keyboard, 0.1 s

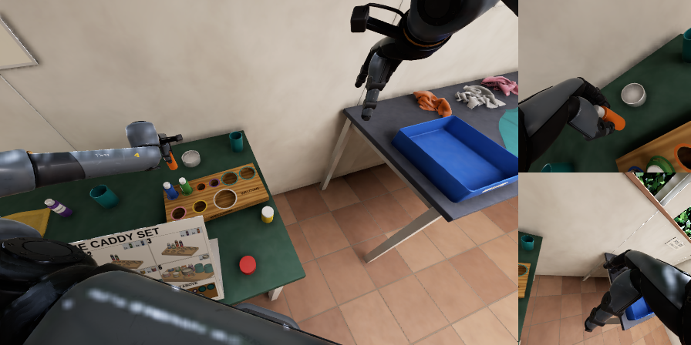R 220 235 382, 0 100 0, 28 0 96, 96, tips 17 -13 122, 29 106 123, 6 107 125, -18 107 121. L -349 584 536, 0 100 -1, 38 -1 -93, 25, tips 17 -26 123, 25 -67 124, 6 -67 124, -14 -42 57. Base. Head 16 52. Camera 732, 0 79 62, 100 0 0

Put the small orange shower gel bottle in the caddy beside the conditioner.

L> d15 r1 s3 x15
